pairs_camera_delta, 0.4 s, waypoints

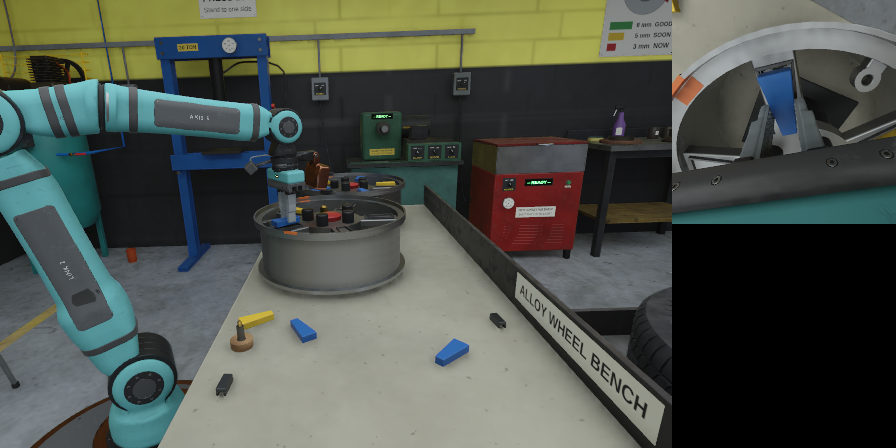R -122 -20 1010, 3 96 29, -59 -21 78, 24. Base. Camera 435, -3 -96 -28

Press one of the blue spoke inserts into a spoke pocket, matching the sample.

position x=+1 y=+4 z=+2 rotation rx=-0.2 ry=+0.0 rz=+0.0 grip=-24
